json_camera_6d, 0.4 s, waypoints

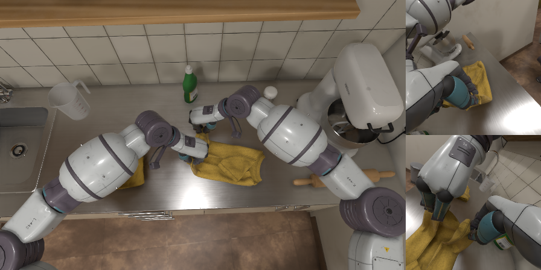R -6 -20 882, -6 39 92, -98 -21 3, 0, tips 20 44 154, 29 63 155, 6 63 154. L -36 92 832, -6 42 90, -100 2 -8, 0, tips 20 -45 154, 29 -66 155, 5 -65 155. Camera 941, 0 -41 -91
{"right": {"position": [-0.006, -0.020, 0.882], "rotation": [-0.206, 0.895, -0.395, -0.977, -0.212, 0.027], "gripper": 0.000, "thumb": [0.020, 0.044, 0.154], "index": [0.029, 0.063, 0.155], "middle": [0.006, 0.063, 0.154]}, "left": {"position": [-0.036, 0.092, 0.832], "rotation": [0.055, 0.906, -0.420, -0.996, 0.024, -0.081], "gripper": 0.000, "thumb": [0.020, -0.045, 0.154], "index": [0.029, -0.066, 0.155], "middle": [0.005, -0.065, 0.155]}}

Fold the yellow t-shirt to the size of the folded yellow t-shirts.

{"right": {"position": [0.029, -0.016, 0.873], "rotation": [-0.206, 0.894, -0.399, -0.975, -0.222, 0.008], "gripper": 0.000, "thumb": [0.025, 0.079, 0.140], "index": [0.028, 0.040, 0.144], "middle": [0.007, 0.054, 0.149]}, "left": {"position": [-0.001, 0.096, 0.822], "rotation": [0.055, 0.907, -0.418, -0.995, 0.013, -0.103], "gripper": 0.000, "thumb": [0.025, -0.080, 0.139], "index": [0.029, -0.043, 0.146], "middle": [0.007, -0.054, 0.149]}}
